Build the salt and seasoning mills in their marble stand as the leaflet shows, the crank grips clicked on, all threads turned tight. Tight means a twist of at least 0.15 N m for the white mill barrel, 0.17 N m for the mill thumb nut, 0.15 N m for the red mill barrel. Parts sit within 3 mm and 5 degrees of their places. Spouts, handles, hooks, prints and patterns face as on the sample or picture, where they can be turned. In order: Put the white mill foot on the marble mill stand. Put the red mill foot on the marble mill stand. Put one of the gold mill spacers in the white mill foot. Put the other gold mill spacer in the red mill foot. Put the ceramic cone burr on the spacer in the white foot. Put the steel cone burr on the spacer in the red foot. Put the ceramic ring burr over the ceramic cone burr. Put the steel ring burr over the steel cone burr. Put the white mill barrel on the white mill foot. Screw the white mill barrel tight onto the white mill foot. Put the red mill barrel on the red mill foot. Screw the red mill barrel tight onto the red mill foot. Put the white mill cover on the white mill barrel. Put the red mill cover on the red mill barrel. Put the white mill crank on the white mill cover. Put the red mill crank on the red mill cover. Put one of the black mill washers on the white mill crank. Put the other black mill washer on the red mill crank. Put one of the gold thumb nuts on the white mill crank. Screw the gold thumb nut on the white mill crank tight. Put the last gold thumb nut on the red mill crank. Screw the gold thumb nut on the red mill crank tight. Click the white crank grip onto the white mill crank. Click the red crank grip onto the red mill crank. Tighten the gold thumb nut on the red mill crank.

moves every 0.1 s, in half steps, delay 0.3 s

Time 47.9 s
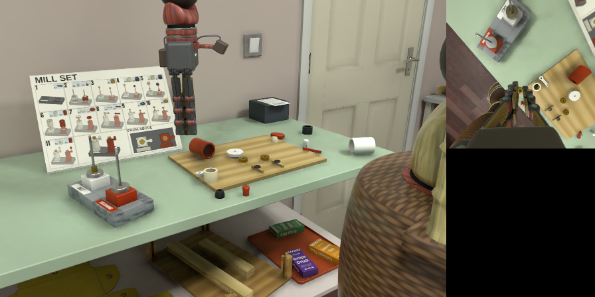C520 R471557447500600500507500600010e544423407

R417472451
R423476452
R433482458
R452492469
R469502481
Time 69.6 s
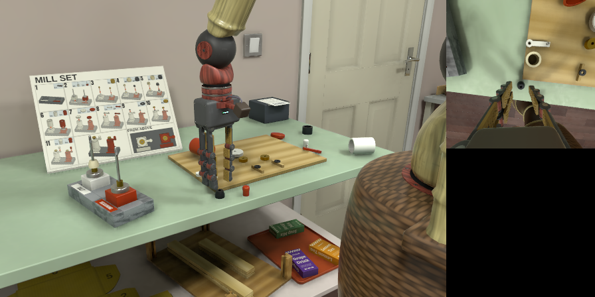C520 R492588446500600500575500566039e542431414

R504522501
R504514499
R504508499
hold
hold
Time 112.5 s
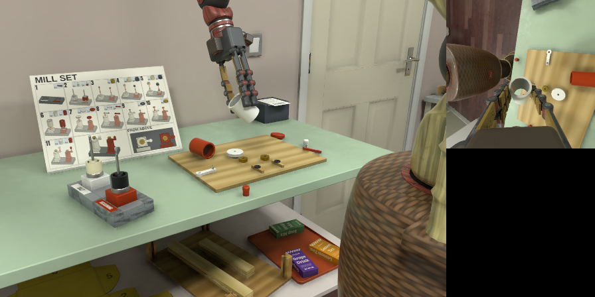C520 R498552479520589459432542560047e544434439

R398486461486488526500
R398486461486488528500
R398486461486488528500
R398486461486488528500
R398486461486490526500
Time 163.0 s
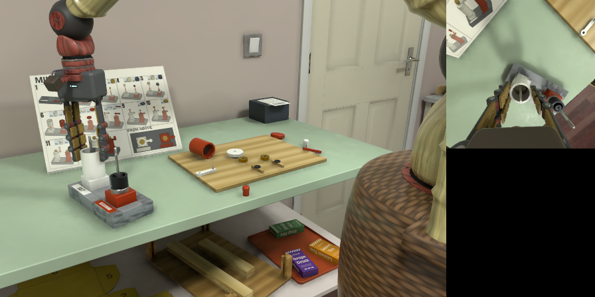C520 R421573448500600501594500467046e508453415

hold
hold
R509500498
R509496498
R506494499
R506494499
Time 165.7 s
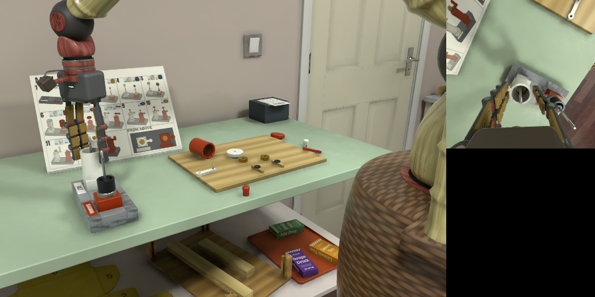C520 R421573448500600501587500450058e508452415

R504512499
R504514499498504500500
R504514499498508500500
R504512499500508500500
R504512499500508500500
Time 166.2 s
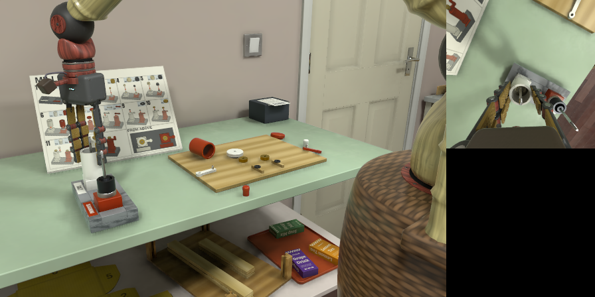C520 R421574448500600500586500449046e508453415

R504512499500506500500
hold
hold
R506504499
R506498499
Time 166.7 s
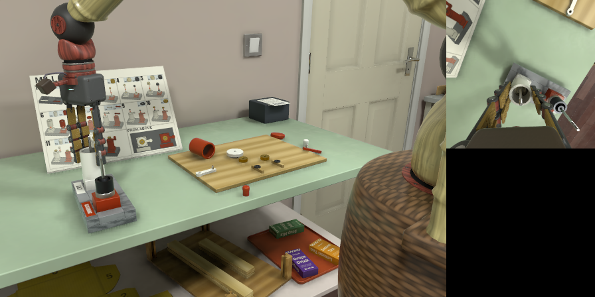C520 R421574448500600500584500446045e507454415

R506496499
hold
hold
R504496499500502500513
hold
hold
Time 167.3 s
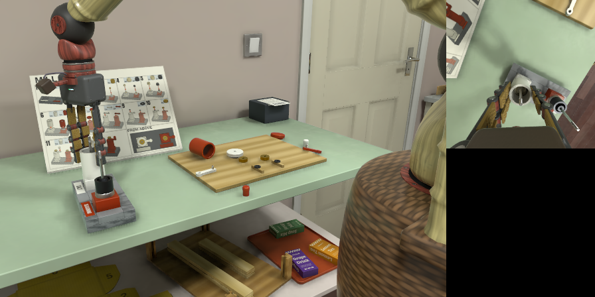C520 R421574449500600500584500445045e508453415

hold
hold
R504496499
hold
hold
hold
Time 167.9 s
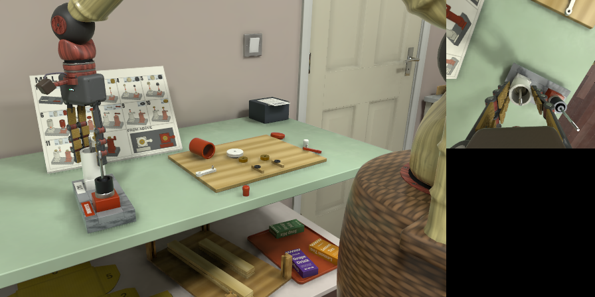C520 R421574448500600500584500445059e508453415

hold
R502470498500500500506
R506444501500498500500
R515430514497488497500
R533440528491476494500
R547458547488468491500
R558478560488466491500
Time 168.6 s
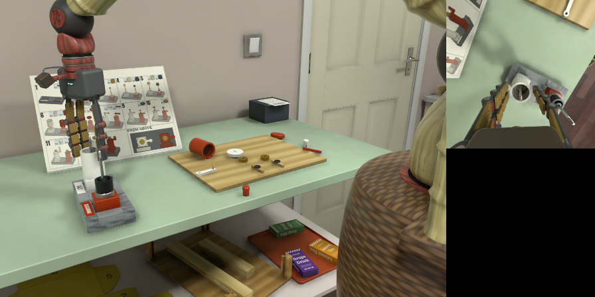C520 R422568449500600500584500446059e511449415

R562494561487466493500
R559496558487466495500
R559498558487466495500
R559502558487468495500
R559504558487468495500
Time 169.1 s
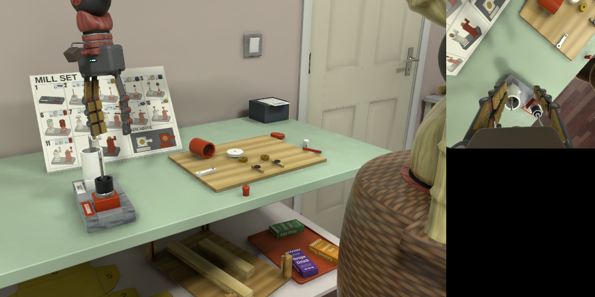C520 R434561462507599491596490472065e515448424

R559504558487468495500
R559502558484468497500
R559502558484468497500
R561504559484468497500
R559504558484468498500
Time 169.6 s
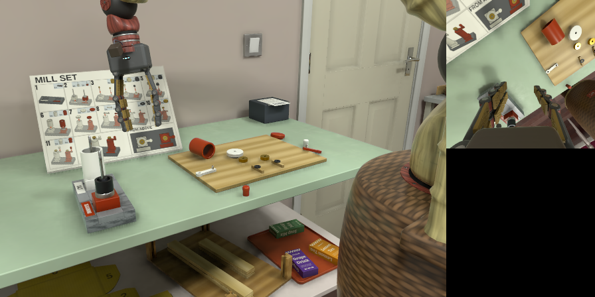C520 R448562477515597482599485502065e518452435

R559502558484470500500
R559504558484470500500
R563504559482468500500
R562508561482466500500
R559518558481468502500
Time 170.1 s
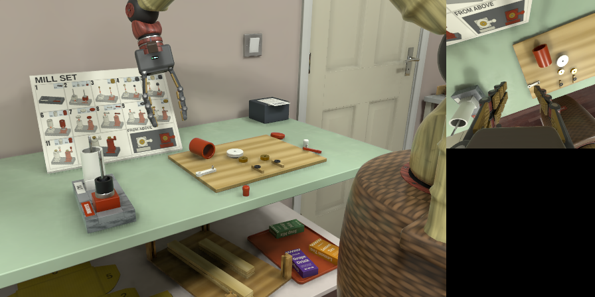C520 R462564492523594473594486531065e521459447

R551532548481470502500
R538540533481474502500
R523542517485478501500
R511532507492486500500
R506516499496492501500
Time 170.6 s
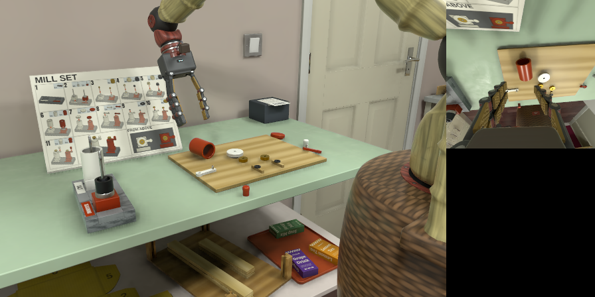C520 R476571507531588464580497560065e522472459

R504502499
hold
hold
hold
hold
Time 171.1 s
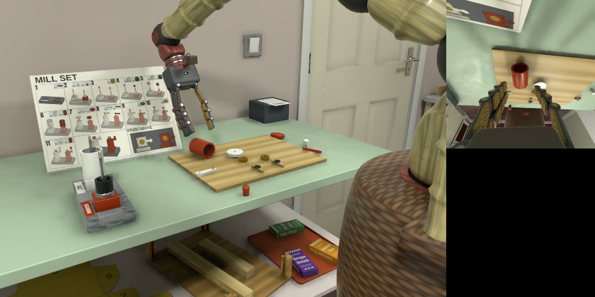C520 R478576508533586462576500565065e521478461

hold
R502514498
R502532498
R505544497
R504542499
R504536499
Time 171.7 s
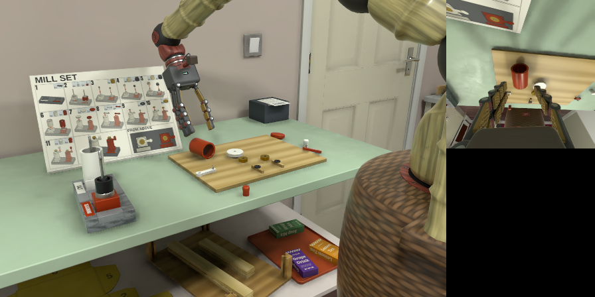C520 R477578508533586462576500565065e521480461

R505530497
R503520497
R502512498
hold
R504500499
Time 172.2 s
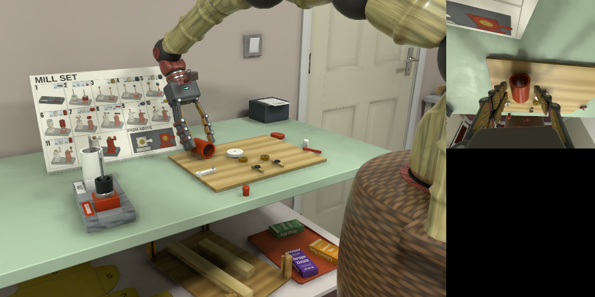C520 R478588508533586462576500565065e520485463

hold
hold
R502496498502500500478
hold
hold
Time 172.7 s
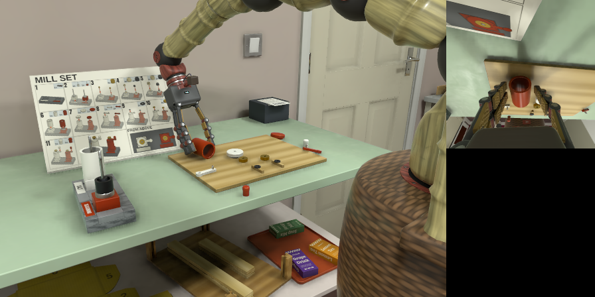C520 R477590508533586462576500565065e520486463

hold
hold
hold
hold
hold
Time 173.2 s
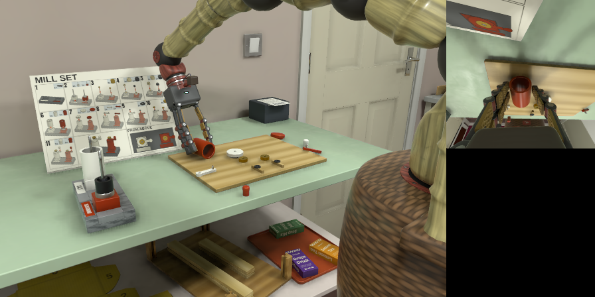C520 R477590508533587463576499565048e520485462

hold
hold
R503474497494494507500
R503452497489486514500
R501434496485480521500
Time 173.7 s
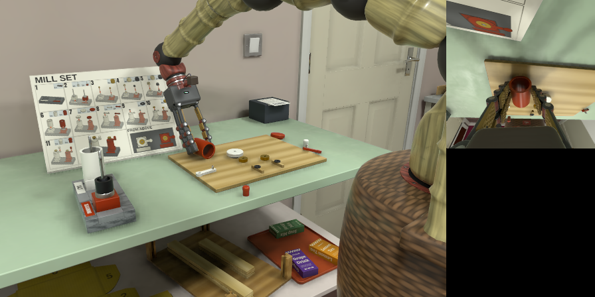C520 R477590508533587463576499565047e520485462

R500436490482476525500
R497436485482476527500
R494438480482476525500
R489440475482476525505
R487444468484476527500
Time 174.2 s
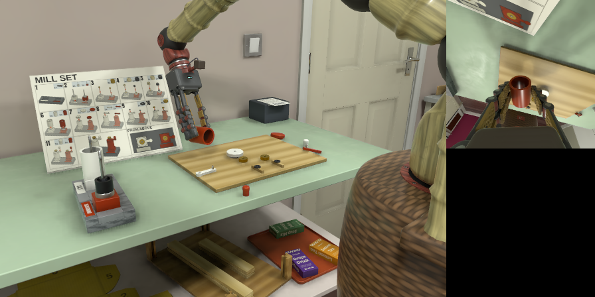C520 R476575506523587456560523577048e524476462

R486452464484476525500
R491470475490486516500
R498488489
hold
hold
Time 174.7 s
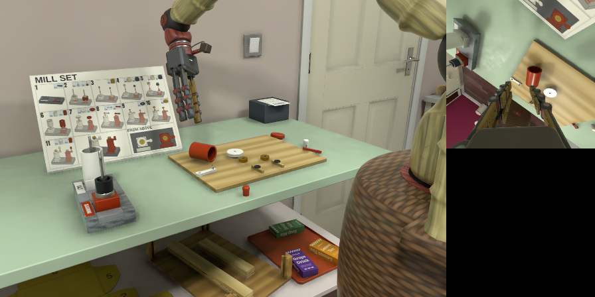C520 R473564499516585450540541582043e526467459

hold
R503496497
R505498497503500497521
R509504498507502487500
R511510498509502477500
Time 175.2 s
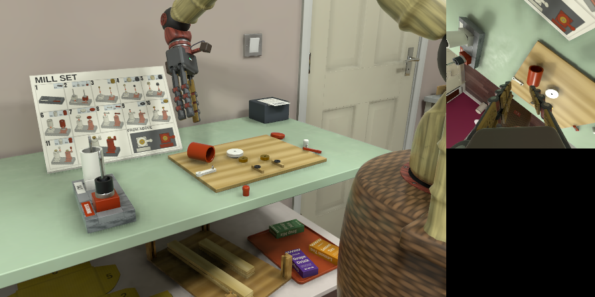C520 R473564499516585449540541582043e526467459

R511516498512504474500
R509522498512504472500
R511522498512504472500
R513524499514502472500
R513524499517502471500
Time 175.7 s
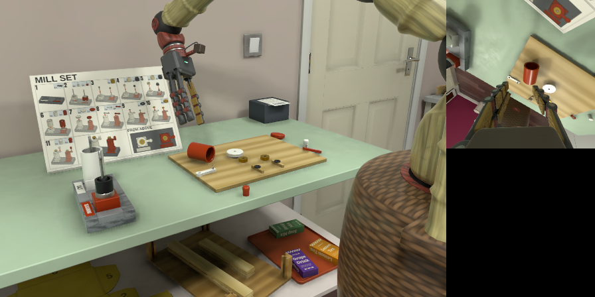C520 R474568499530584456548527583065e522471458

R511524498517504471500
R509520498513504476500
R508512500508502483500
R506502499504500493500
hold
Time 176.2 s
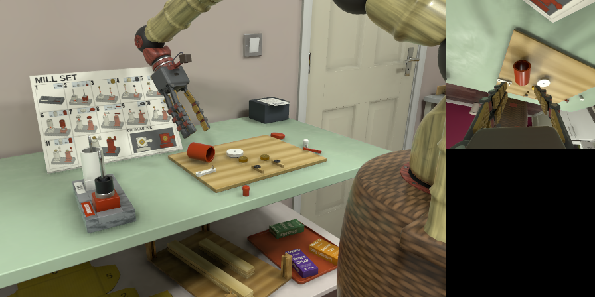C520 R476575499549580465555503584064e515480456

hold
hold
hold
hold
R504498499
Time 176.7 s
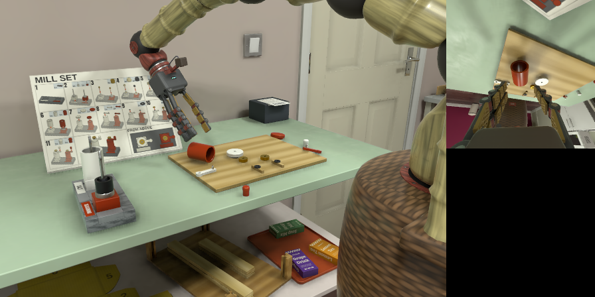C520 R476576499551579466555500584064e514482456

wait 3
R504516499
R505534497
R507546497
R504542499
R504538499
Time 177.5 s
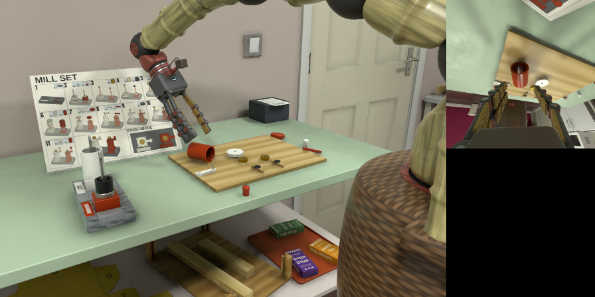C520 R477579499552579466555500584064e513484456

R505530497
R502520498
R502512498
R502504498
hold
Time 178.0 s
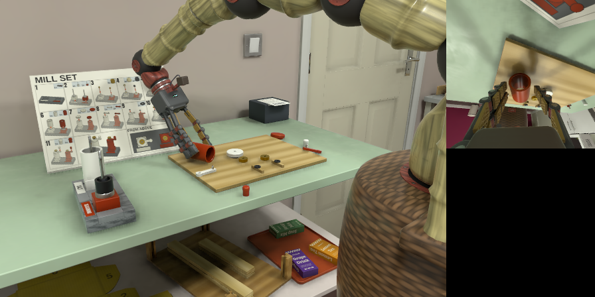C520 R477589499552579466555500584064e512490457

R504496499
hold
hold
hold
R504496499500500500479
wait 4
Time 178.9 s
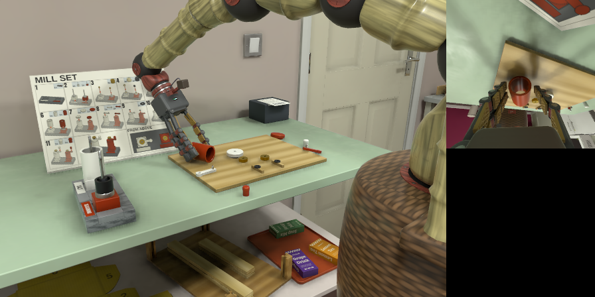C520 R477590499552579466555500584064e512491457

hold
hold
hold
R502496498500500500495
hold
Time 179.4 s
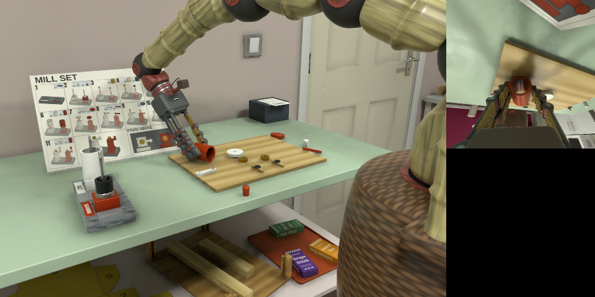C520 R477590499552579466555500584047e512491457

hold
hold
hold
hold
hold
